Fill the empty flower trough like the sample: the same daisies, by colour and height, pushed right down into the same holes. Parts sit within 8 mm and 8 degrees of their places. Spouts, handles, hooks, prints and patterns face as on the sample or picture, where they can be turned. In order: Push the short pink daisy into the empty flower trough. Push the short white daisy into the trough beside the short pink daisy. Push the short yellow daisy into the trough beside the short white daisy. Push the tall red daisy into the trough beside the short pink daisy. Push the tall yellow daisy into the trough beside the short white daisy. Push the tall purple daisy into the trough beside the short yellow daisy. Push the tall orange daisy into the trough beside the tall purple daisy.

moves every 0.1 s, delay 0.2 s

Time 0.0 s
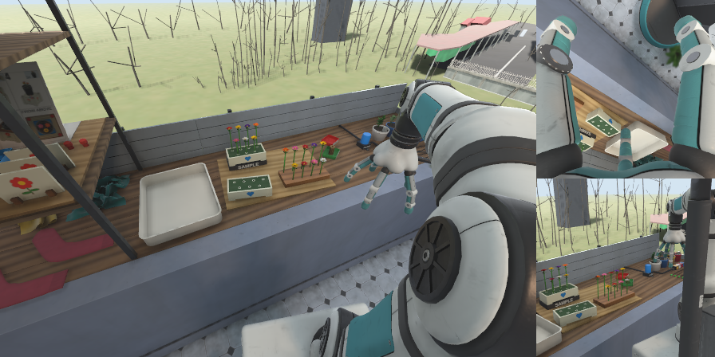C541 R576600357500600500401500484158t500410647i585472647m553573647r447573647l415472647e535531264

hold
R500497499
R500490499e500491500
R501481500e500482500
R501476500e500477500
R501477500e500478500
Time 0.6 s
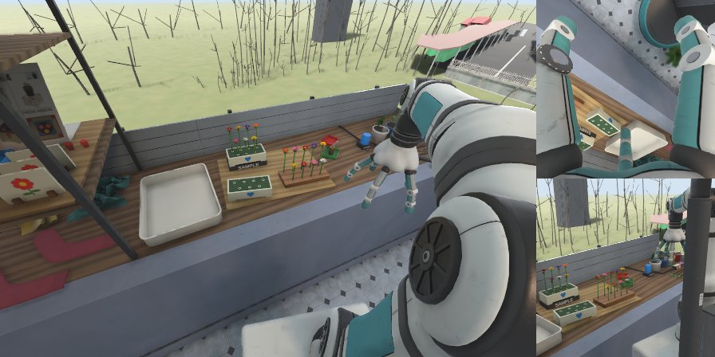C541 R576599357500600500401500484158t500410647i585472647m553573647r447573647l415472647e535532264

R501480500e500479500
R500487499e500483500
R500495499
hold
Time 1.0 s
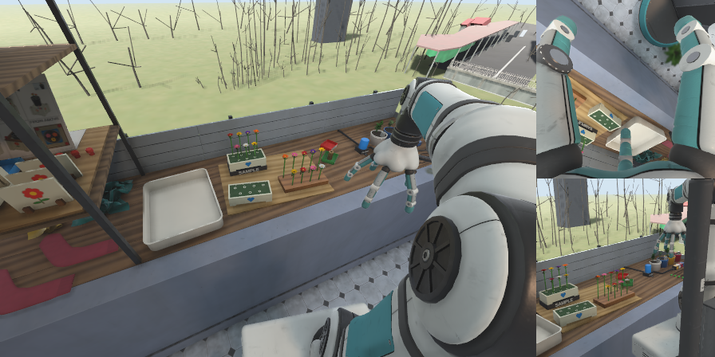C541 R576600357500600500401500484158t500410647i585472647m553573647r447573647l415472647e535532264

hold
R501499500
hold
B502499500
B509494500
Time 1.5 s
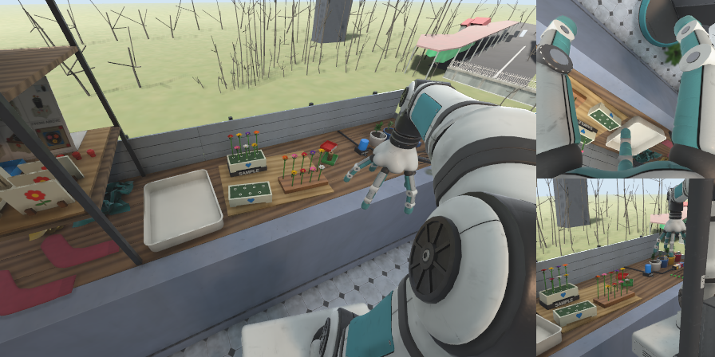C541 R576600357500600500401500484158t500410647i585472647m553573647r447573647l415472647e535531264

B519486500
B529479500
B538473500
B544468500
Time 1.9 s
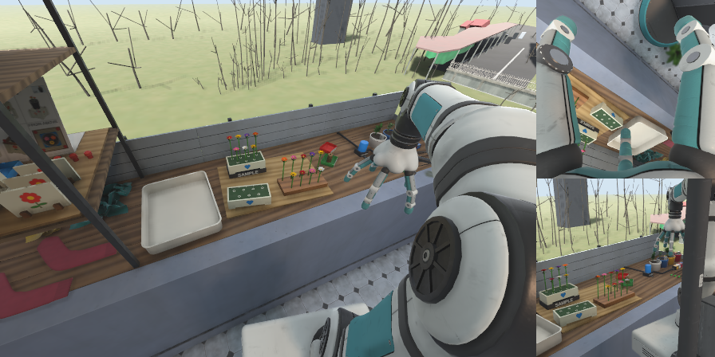C541 R577600357500600501401501484158t500410647i585472647m553573647r447573647l415472647e536531264

B549464500
B551463500
B550464500
B547466500
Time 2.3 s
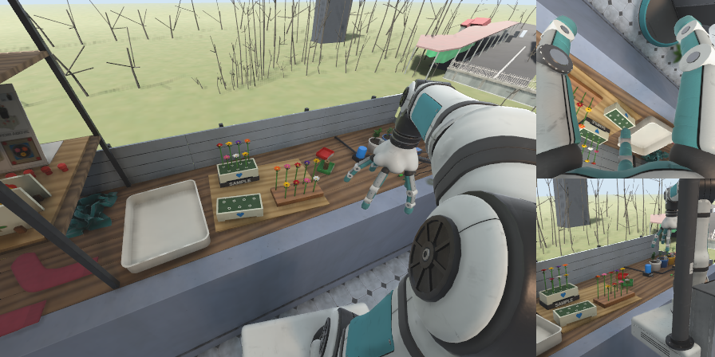C541 R576600357500600500401500484158t500410647i585472647m553573647r447573647l415472647e534531261

B542470501
B535475501
B526481500
B516488500
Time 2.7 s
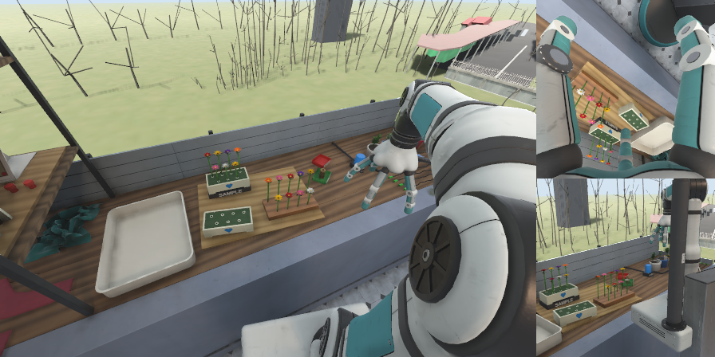C541 R576601357500600500401500484158t500410647i585472647m553573647r447573647l415472647e534531261

B507496500
hold
hold
hold
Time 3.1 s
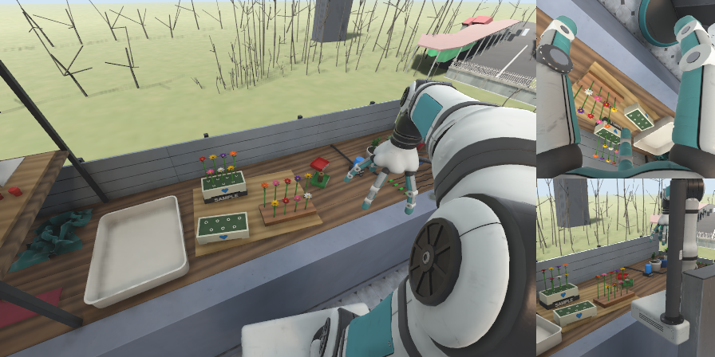C541 R576600356500600500401500484158t500410647i585472647m553573647r447573647l415472647e535531263

hold
hold
hold
hold
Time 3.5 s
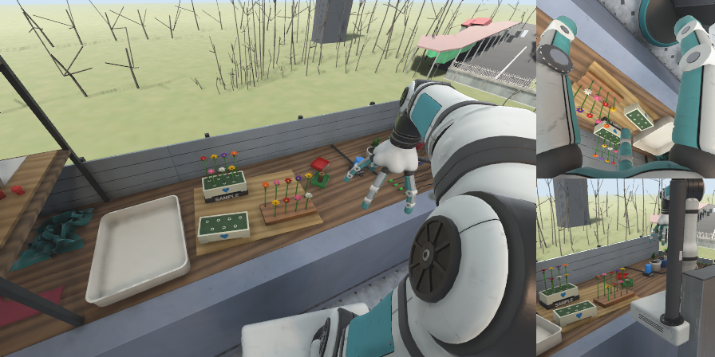C541 R576600357500600500401500484158t500410647i585472647m553573647r447573647l415472647e535531264

hold
R496499498t500504500i496501500m498497500r502497500l504501500
R492499497t500507500i493502500m496494500r504494500l507502500
R488499497500501500500t500510500i491503500m494492500r506492500l509503500
R486499499500502500500t500510500i490503500m494492500r506492500l510503500
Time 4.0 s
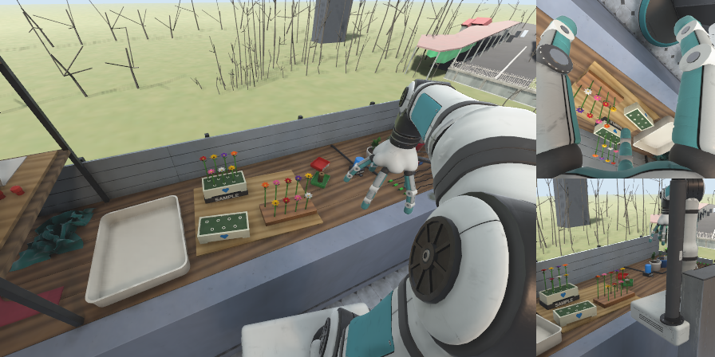C541 R576600357500600500401500484158t500411647i585472647m552572647r448572647l415472647e535531264

R485500503500505500500t500509500i490503500m494492500r506492500l510503500
R484500507500506500500t500506500i490504500m494491500r506491500l510504500
R484500511500508501500t500505500i490504500m494491500r506491500l510504500
R484501515500509501500t500505500i490504500m494491500r506491500l510504500
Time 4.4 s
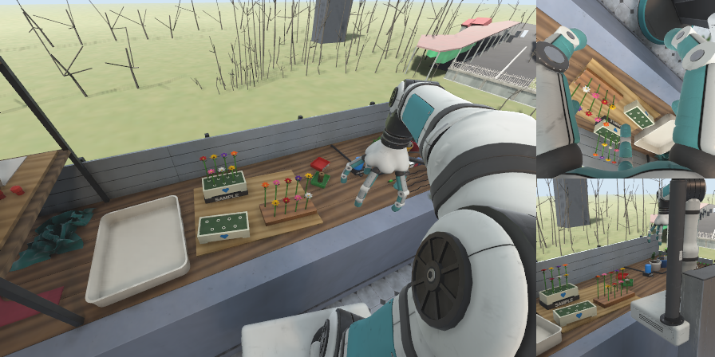C541 R570600357500600500401501487137t500424647i572476647m545562647r455562647l428476647e535531262

R484505519500509500500t500507500i490503500m493491500r507491500l510503500
R484510522500510500500t500507500i489503500m493491500r507491500l511503500
R484516524500511501500t500508500i489503500m493491500r507491500l511503500
R484519526501511501500t500508500i489503500m493491500r507491500l511503500
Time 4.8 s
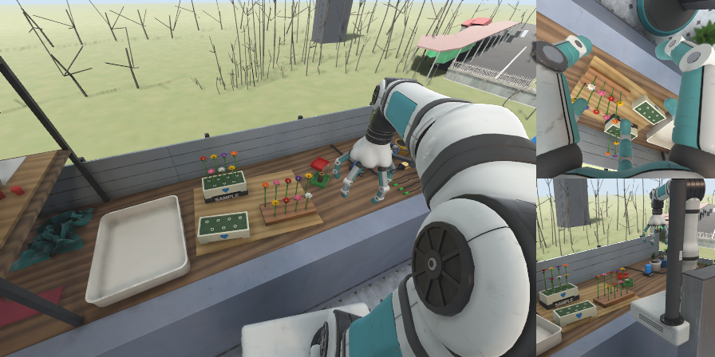C541 R563601363500600500400500500115t500431647i561481647m538551647r462551647l439481647e537531265

R484523527501511500500t500509500i489504500m493491500r507491500l511504500
R484525528500511500500t500509500i489504500m493490500r507491500l511504500
R485527530500512500500t500509500i495502500m497495500r503495500l505502500
R485528531501512500500t500510500i495502500m497495500r503495500l505502500
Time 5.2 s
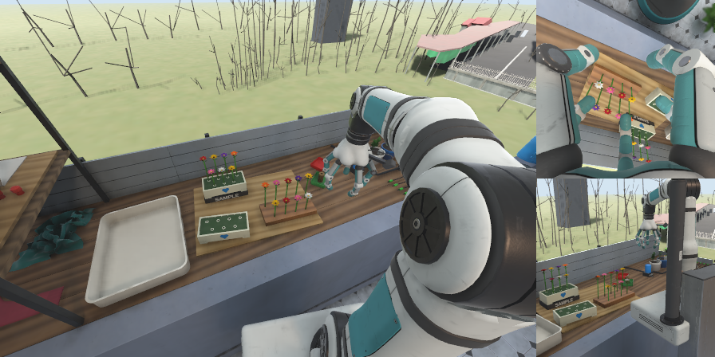C541 R554611375500600500402500518088t500442647i546485647m529540647r471540647l454485647e539531278

R485530530501512500500t500510500
R485530530501512501500t500503499i494502499m496495499r503495499l506502499
R486530530501511501500t500512497i481506494m489485494r511485494l519506494
R487530529501510500500t500503500i499500500m500500499r500500499l500500499
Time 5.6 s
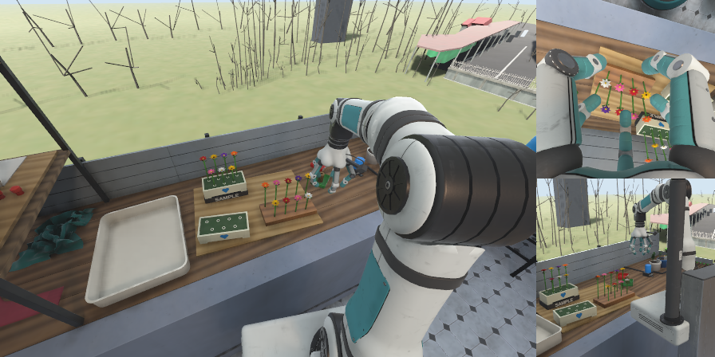C541 R549621387500600500406501533072t500453647i541487647m525534647r475534647l459487647e539533289

R487530528500510500500t500505499i497501499m498498499r502498499l503501499
R487530528501510500500t500499501i509497502m506508502r495508502l491497502
R488528526501509500500i506498501m503505502r497505502l494498502
R489527525501508500500t500499501
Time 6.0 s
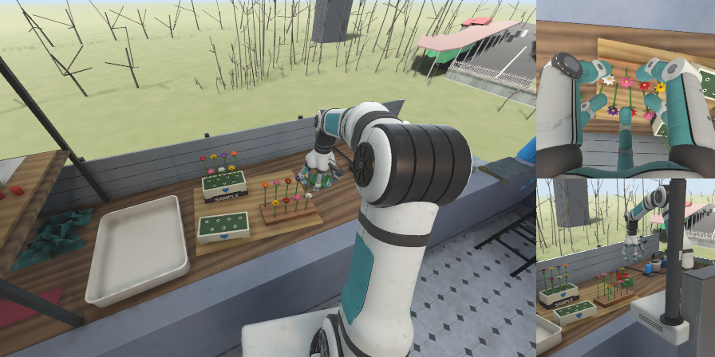C541 R542635400500600499412500548059t500459646i534489645m521529645r479529645l466489645e539538304

R490525523501507500500
R491522521501506500500m501501500
R493518517
R494515514500501501500
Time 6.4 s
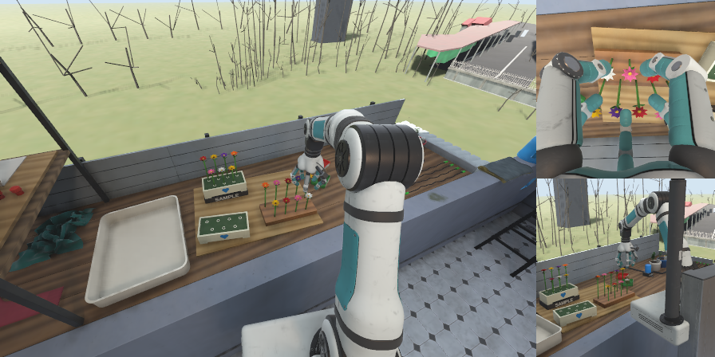C541 R537647411500600500419500558066t500459647i539488646m524533647r476533647l461487647e537546317

R496511510
R498507506
R500502502501500500500
hold
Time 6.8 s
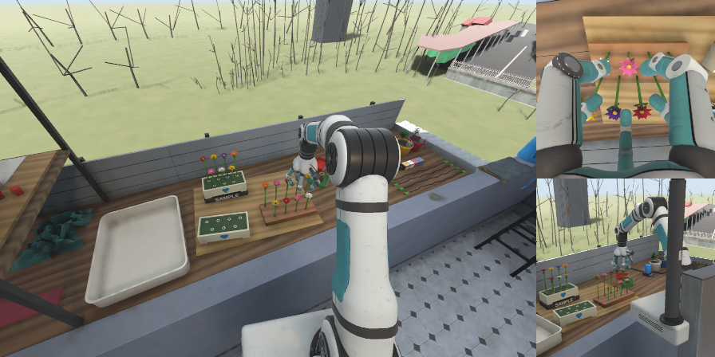C541 R534654418500600499421500561067t500459647i539487646m524534647r476533647l460487647e536551324

hold
hold
hold
hold
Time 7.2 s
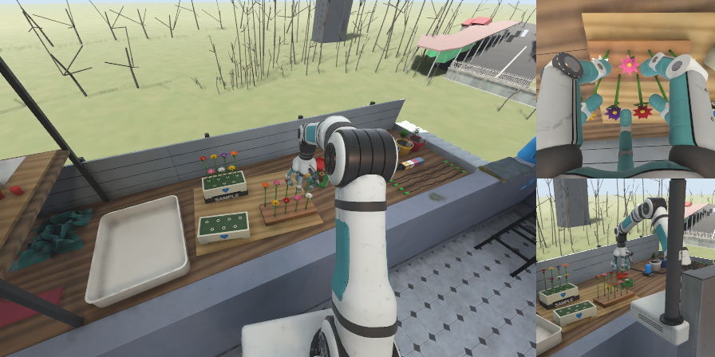C541 R534655419500600500421500561067t500459647i539487646m525534647r476533647l460487647e536552325

hold
R502499498
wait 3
R499504499t500504500i497501500m498497500r502497500l504501500
R498511499t500505500i496501500m497496500r503495500l505501500
R496520499t500505500i496501500m497496500l505502500
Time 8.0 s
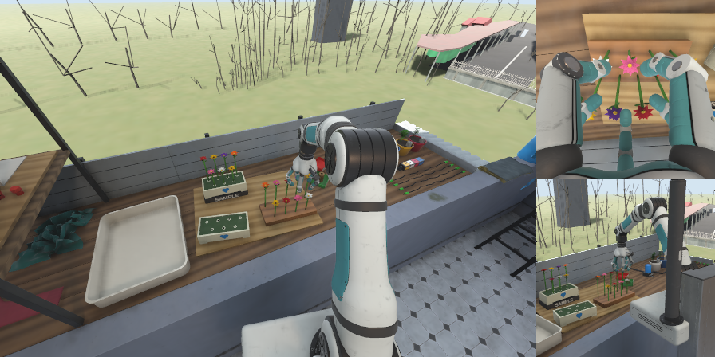C541 R534655419500600500421500561067t500459647i539487646m525534647r476533647l460487647e536551325

R496525499t500505500i496501500m497496500r503495500l505502500
R496529499t500505500i496501500m497496500r503496500l505502500
R496529499t500505500i496501500m497496500r503496500l505502500
R498525498t500505500i496501500m497496500r503496500l506501500
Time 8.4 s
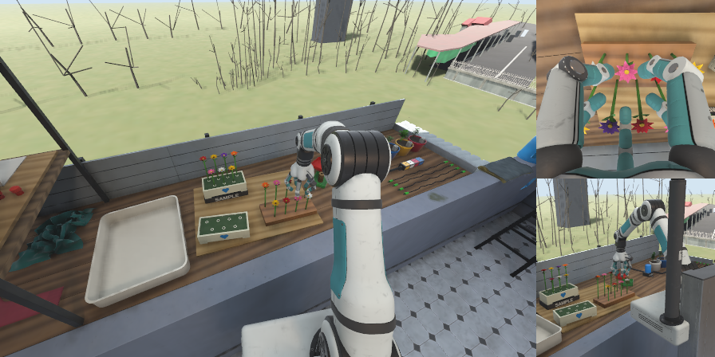C541 R533664419500600500421500561054t500465647i535489646m521529647r479528647l466489647e536554327

R500519498t500505500i496501500m497496500r503496500l506501500
R501512499t500505500i496502500m497496500r503496500l506502500
R501507499t500505500i496502500m497496500r504496500l506502500
Rt500505500i496502500m497496500r504495500l506502500
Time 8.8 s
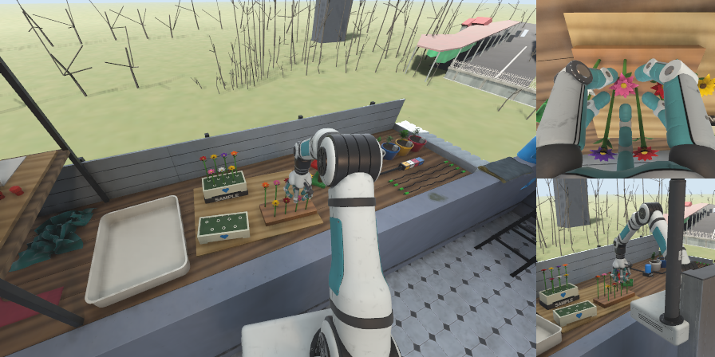C541 R532674418500600500421500561043t500471647i530490646m518525647r483524647l473491647e535558331

R500500499t500505500i496501500m497496500r504495500l506502500
Rt500501500i496501500m497496500r502497499l506502499
Ri495501500m500500499r500499499l501500499
R501494499t500504499i497501499m497497498r503495498l505502498
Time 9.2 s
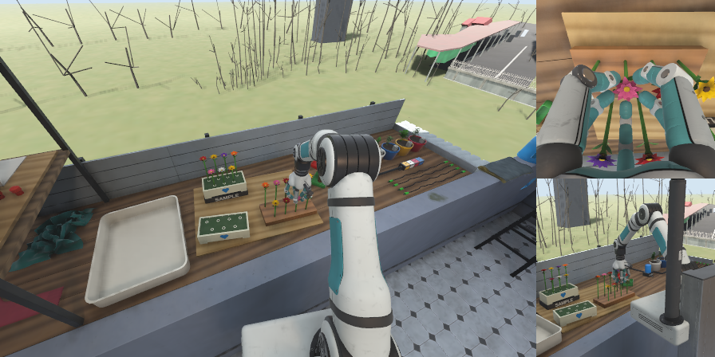C541 R531675418500600500421500561034t500476647i526492647m515521647r486520648l478493648e535558332

R501487499t500507497i493502497m495493496r506491496l509503496
R502479499t500508497i492503496m494492496r507490495l511504495
R501474497m494492496
R497474490
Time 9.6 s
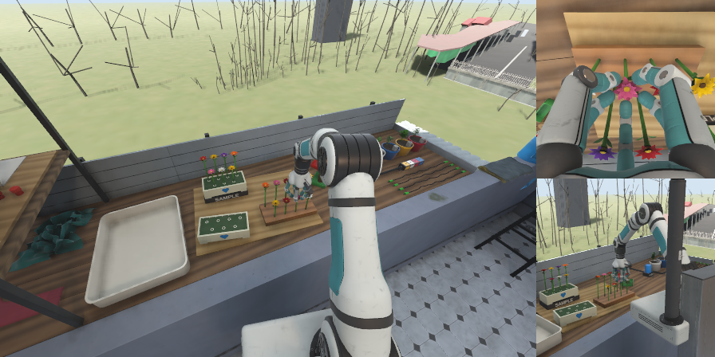C541 R531672418500600500421500561032t500477647i525492647m515520647r487519647l479493647e535557331

R492475482
R486478475l510504495
R479481471
R470484470
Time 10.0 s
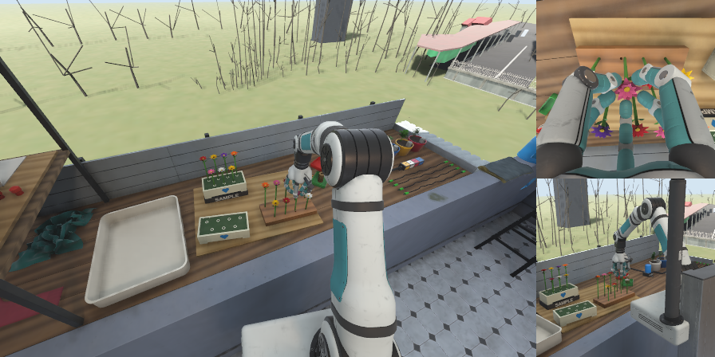C541 R529662413500600500421500561029t500478647i524492646m514519646r487518647l479493647e535552325

R463486471
R457488474
R453490478i492503496r505492496
R449492481
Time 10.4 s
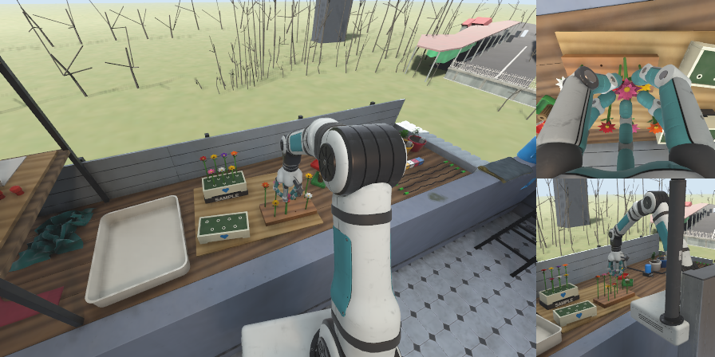C541 R515655402500600501421500561029t500479646i524492646m514519646r487518647l480493647e531544314

R447494483
R446496486
R445497488
R445499490i491503496l510504495
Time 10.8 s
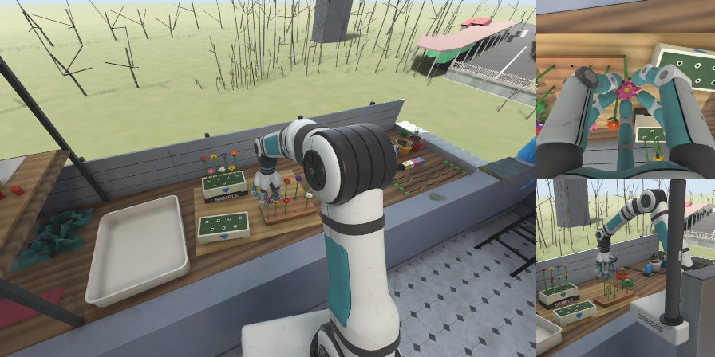C541 R493653394500600500421500561028t500479646i524492646m514519646r487518647l480493647e524542309

R445501491
R445502492t500505497i490503495m495493496r505491495l511504494
R446502493t500504498i492503496m496494497r505492496l510504495
R448503494
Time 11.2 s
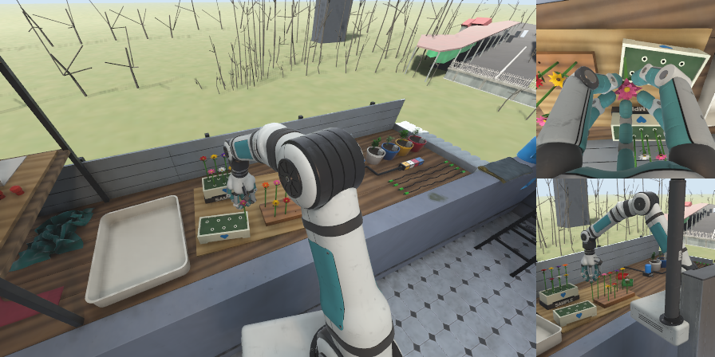C541 R469653390500600500421500561028t500479646i524492646m514519646r487518647l480493647e515545310

R450504494
R455505495t500505498i491503496m495494497
R461506496
R469506498i490504495m494493496r505491496l510504495
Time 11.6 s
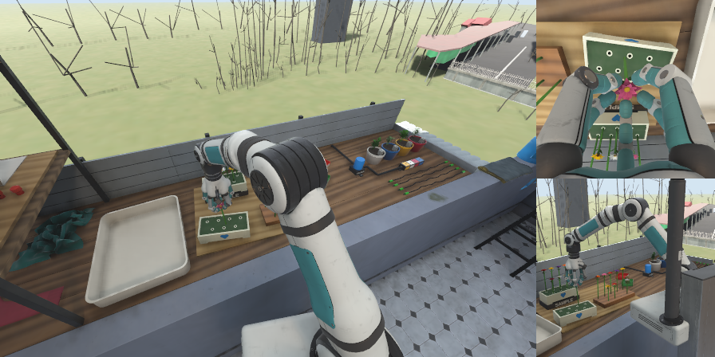C541 R447655388500600500421500561028t500479646i524492646m514519646r488518647l480493647e505551313

R477505498t500505497
R487504498
R495504499
Rt500504498i492503496m496494497r505492496l509504496
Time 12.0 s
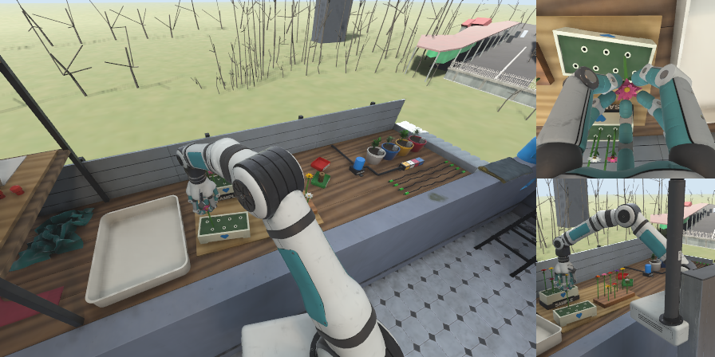C541 R434658387500600500421500561028t500479646i524493646m514519646r487518647l480493647e497557315

R501500499
hold
hold
R501501500
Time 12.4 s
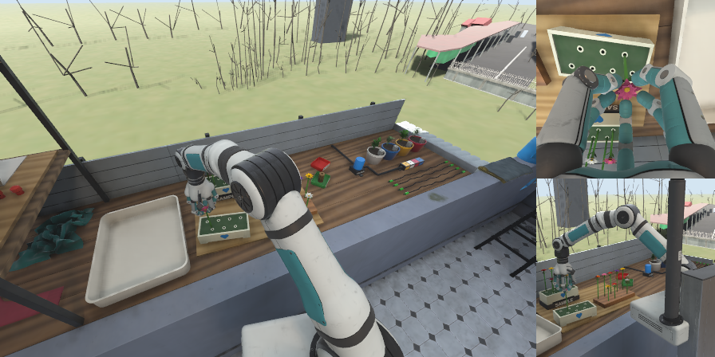C541 R433659387500600500421500561028t500479646i524493646m514519646r487518647l480493647e496558316

R501503501
R501504501
R501505500
R501507499
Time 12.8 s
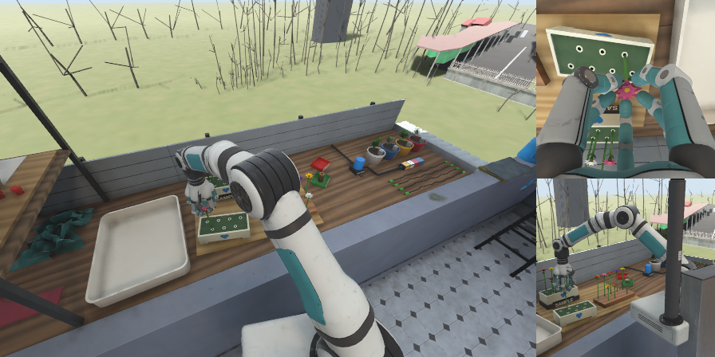C541 R433660388500600500421500561028t500479646i524493645m514519646r487518647l480493647e496559316

R501509499
R501506499
hold
Ri490503496m495493496r506491495l511505494
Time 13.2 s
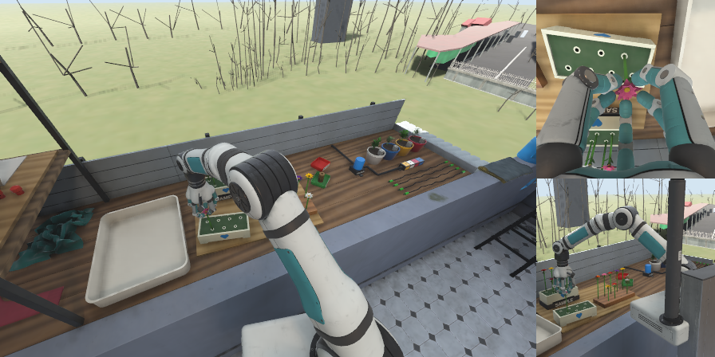C541 R433663388500600500421500561028t500479646i524493645m514519646r487518647l480493647e495560317

Rt500505498i489503496m494492496l512506494
R502502498t500506498i488503495m494491495r507489494l513506493
R503507498500499501500
R504513499500499502500
R505517499500500502500t500505497i488504495l512505494
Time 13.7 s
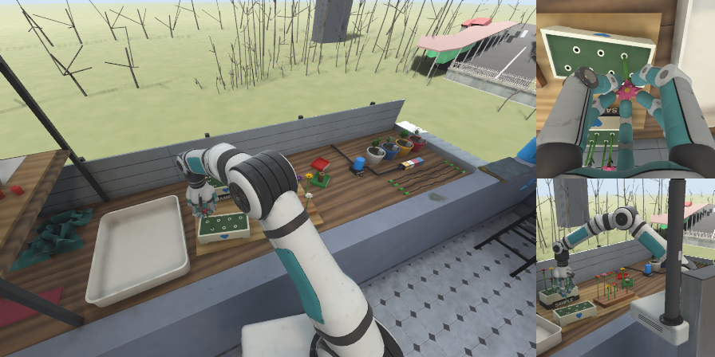C541 R433663388500600500421500561027t500480646i524492646m513519646r488518647l480493646e495560317

R504518499
R503515499i489504495m493492495
R503512498
R503508498
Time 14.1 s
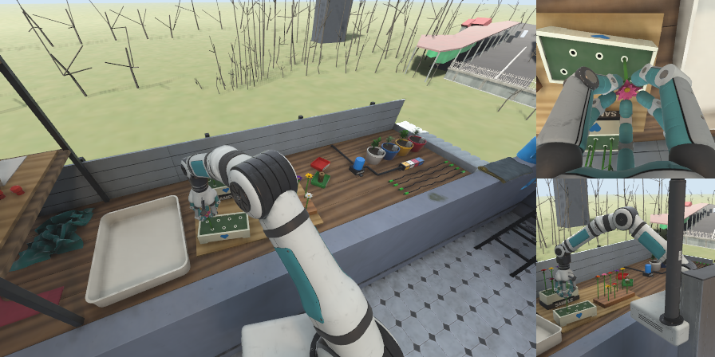C541 R433669388497600500420498560026t500480645i524492645m514518646r488517647l480493646e495561319

hold
R502505499500500500500
hold
Rt500503499i492503497m495494497r505492496l509504496
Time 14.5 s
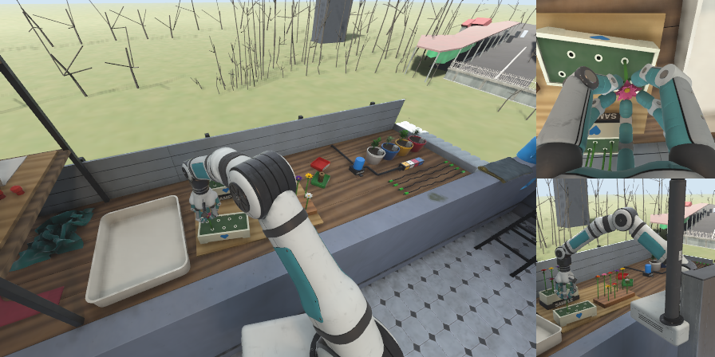C541 R433671388497600501420497560026t500481645i524492645m513518646r488517647l480493646e494561319

R502504498t500501500i497501499m498498499r502497499l503501499
R502503498t500499500i501500500m500501500r500501500l499500500
hold
R502502498t500499500i501500500m501500500r500501500
R502499498t500499500i501500500m501500500r499500500l499500500
R502496498t500497500i503499500m502502500r498502500l497499500
R501492499500500499500t500491500i507498500m504505500r494506499l491497500
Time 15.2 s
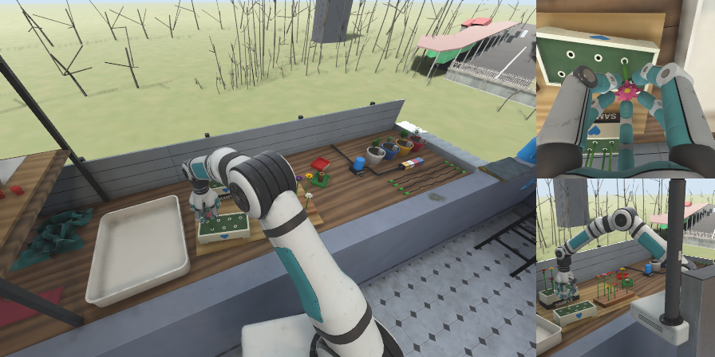C541 R433671388497600501420497560031t500479646i526492646m514521646r487520647l478493647e494561319

R501487499500500497500t500488500i509497501m506508500r493508499l490497500
R505483500t500491501i507498501m504505500r495506500l493498500
R511482502t500496501i503499501m502502500
R524483506i500500501
